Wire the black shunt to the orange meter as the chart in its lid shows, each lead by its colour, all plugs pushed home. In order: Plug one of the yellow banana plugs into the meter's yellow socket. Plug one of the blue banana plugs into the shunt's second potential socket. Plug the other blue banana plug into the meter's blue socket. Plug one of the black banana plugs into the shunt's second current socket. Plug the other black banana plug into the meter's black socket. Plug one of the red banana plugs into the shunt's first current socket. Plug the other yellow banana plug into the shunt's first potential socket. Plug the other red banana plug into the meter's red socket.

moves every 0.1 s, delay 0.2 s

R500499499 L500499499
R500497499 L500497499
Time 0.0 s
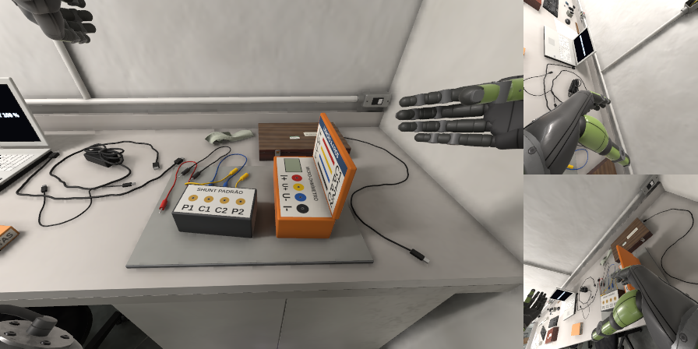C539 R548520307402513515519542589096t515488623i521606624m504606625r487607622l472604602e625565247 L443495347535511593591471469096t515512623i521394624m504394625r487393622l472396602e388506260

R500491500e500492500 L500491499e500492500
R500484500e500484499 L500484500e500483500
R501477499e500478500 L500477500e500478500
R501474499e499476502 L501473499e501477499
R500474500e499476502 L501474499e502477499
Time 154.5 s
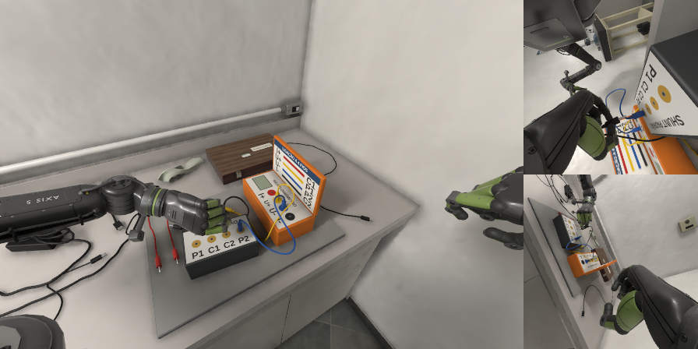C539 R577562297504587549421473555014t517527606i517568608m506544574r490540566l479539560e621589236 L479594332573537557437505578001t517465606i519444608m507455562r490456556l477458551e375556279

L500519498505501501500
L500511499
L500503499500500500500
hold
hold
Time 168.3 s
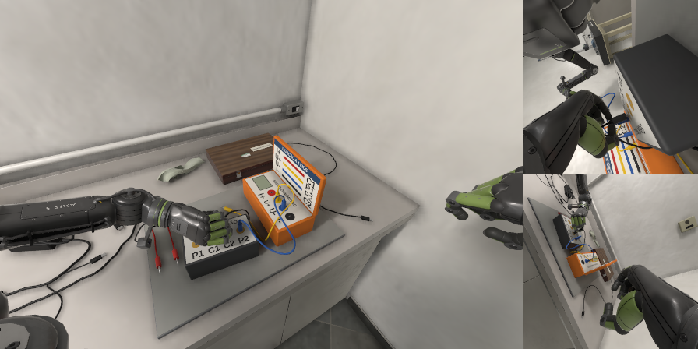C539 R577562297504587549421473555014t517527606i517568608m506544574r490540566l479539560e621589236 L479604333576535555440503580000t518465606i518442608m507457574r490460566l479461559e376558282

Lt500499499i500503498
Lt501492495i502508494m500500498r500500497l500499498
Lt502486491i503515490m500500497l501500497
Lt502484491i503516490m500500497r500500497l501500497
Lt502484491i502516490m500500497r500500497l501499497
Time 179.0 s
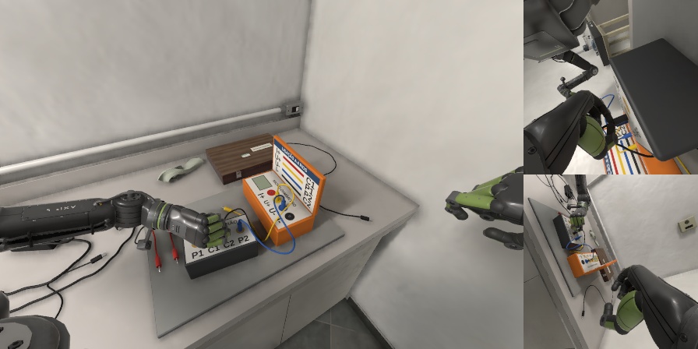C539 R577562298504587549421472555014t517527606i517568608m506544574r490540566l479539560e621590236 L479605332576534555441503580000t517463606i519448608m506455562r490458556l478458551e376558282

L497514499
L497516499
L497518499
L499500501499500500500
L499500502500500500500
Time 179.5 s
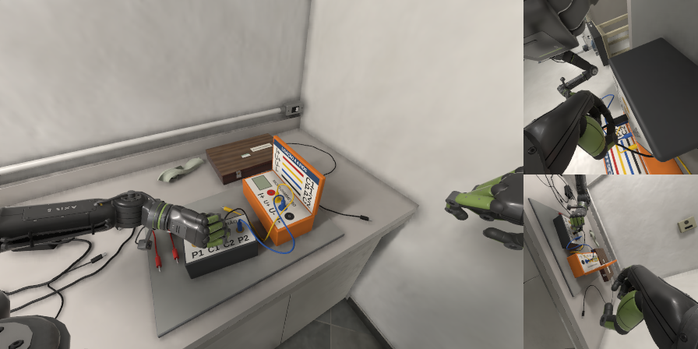C539 R576562298504587549421472555014t517527606i517568608m506544574r490540566l479539560e621590237 L479605333576533555441502580000t517463606i519448608m506455562r490458556l478458551e376559283

hold
hold
hold
hold
L500499500
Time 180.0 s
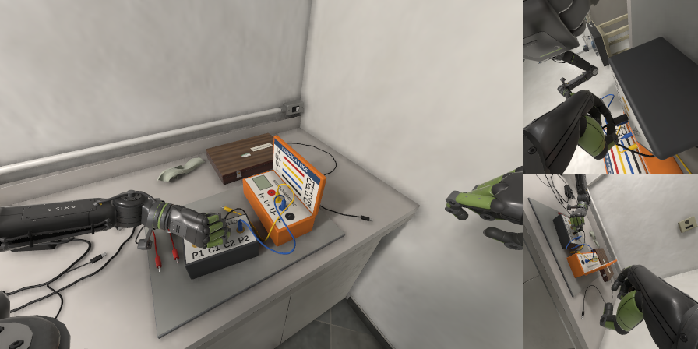C539 R577562298504587549421473555014t517527606i517568608m506544574r490540566l479539560e621589236 L479605332577533555441503581000t517463606i519448608m506455562r490458556l478458551e376559282

hold
hold
hold
L500499499
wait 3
Lr500499500
Lt502486492i503512491m500500502r500500501l500501501
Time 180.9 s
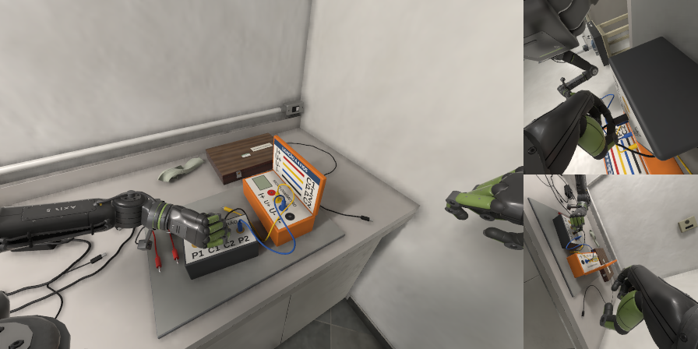C539 R577562297504587549421473555014t517527606i517568608m506544574r490540566l479539560e621589236 L479605332576533555441503580000t517463606i519449608m506455562r490458556l478458551e376558282

Lt501498497i500498497m500501504r500501504l500501503
Lt500507500i498488500m500503508r500502508l501502507
Lt500510501i498486500m500501509l501501505
Lt499511502i498487501
Lt500505501i499495501m500499504r500500502l500500502
Lt500501500r500500502
Lt500499500i500502500
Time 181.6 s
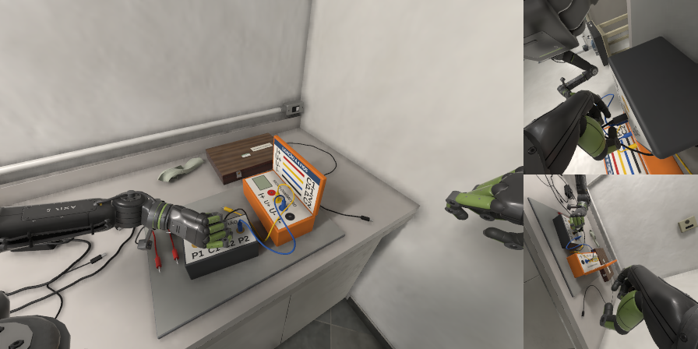C539 R577562297504587549421473555014t517527606i517568608m506544574r490540566l479539560e621589236 L479605332576533555441502580011t517472607i517434607m506457572r490460564l479460557e376558282

L495496497l500500501
L487492496500500501500t500499500
L475484499500502509500
L463478504500505519500l501501501
L457479514500506526500
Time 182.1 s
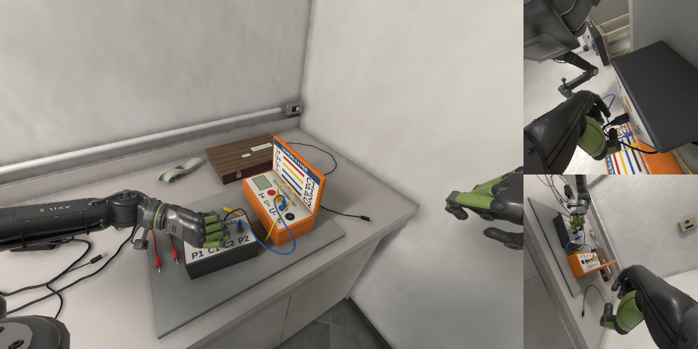C539 R577562297504587549421473555014t517527606i517568608m506544574r490540566l479539560e621589236 L477604332576533556441502580012t517473607i517434608m506456574r490460566l478460559e375557279

L457483524500506530500
L459487531500506531500
L461490535500506531500
L466493533500504525500
L473497527500503516500
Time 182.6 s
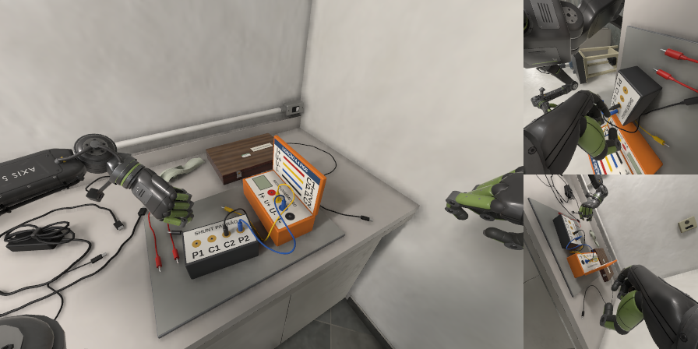C539 R577562298504587549421473555014t517527606i517568608m506544574r490540566l479539560e622589236 L454595340559565548455477586011t517472607i517434608m506456574r490460566l479461560e375555279

L483500517500502508500
L491501509
L496501503
L500500500500500501500
L501500499
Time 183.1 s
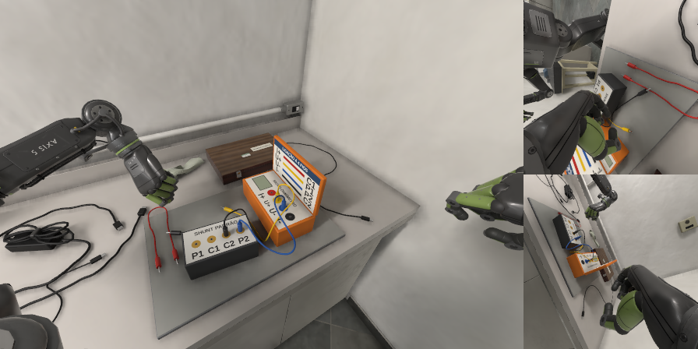C539 R576562297504587549421473555014t517527606i517568608m506544574r490540566l479539560e621589235 L440594353543578545467467588011t517472607i517434608m506456574r490460566l479461560e381559290

hold
hold
hold
L500499494
L500502488499501500500
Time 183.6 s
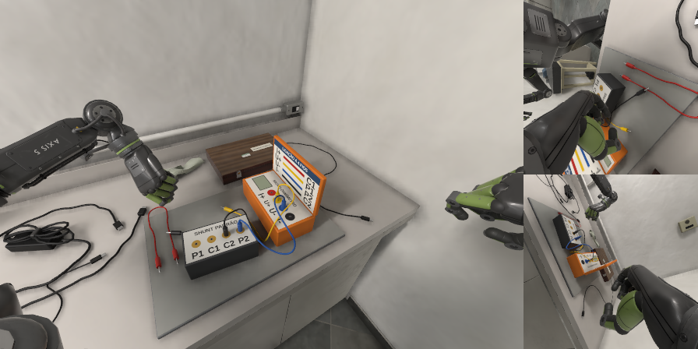C539 R577562297504587549421473555014t517527606i517568608m506544574r490540566l479539560e621589235 L440595353542579545467467588011t517472607i517434608m506456574r490460566l479461560e381559290

L500517483493507503500
L501533482486513507500
L501542486481517509500
L501544491479518510500
L501540494483514508500e525517529
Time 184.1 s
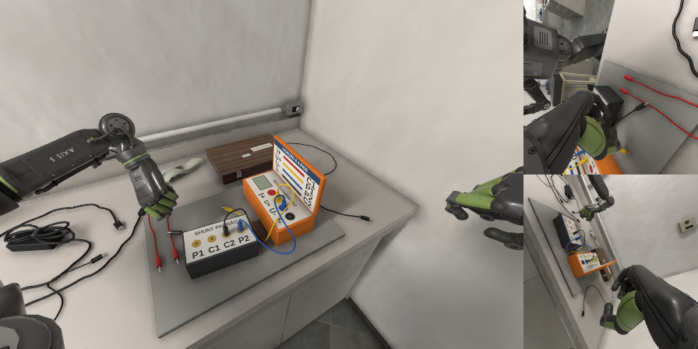C539 R577562297504587549421473555014t517527606i517568608m506544574r490540566l479539560e622589236 L440606346541587527482478596011t517472607i517434608m506456574r490460566l479461560e382561292

L501534496489510505500
L500522497
L500513497499501501500
L500505498
hold
